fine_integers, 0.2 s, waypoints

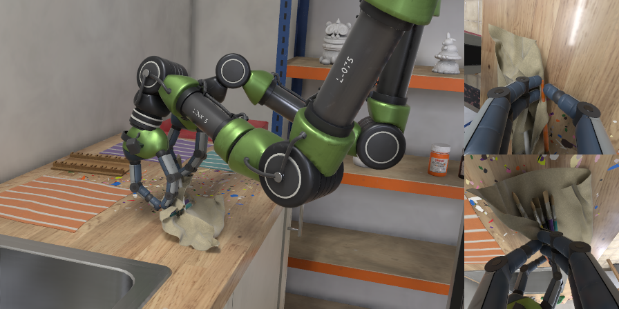R 500 -52 993, 2 37 -93, -100 0 -3, 0, tips 0 -8 145, 12 2 146, -12 4 147. L 495 57 961, -37 12 -92, 93 13 -36, 1, tips 0 11 145, 12 -8 147, -12 -7 148. Base. Camera 86 950 1330, 28 -92 -27, -95 -30 5
50005,-5217,99268,-20064,19943,3617,0,0,-808,14496,1151,240,14636,-1152,379,14718,49525,5709,96100,-18500,-20529,2258,102,0,1065,14538,1152,-814,14729,-1151,-679,14766,0,0,0

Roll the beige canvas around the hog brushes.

50023,-5174,99316,-20088,19970,3487,0,0,498,13895,1151,-856,14121,-1151,-908,14109,49335,6847,96237,-18515,-20537,2196,0,0,-122,14042,1152,192,14326,-1152,410,14272,10,-28,1
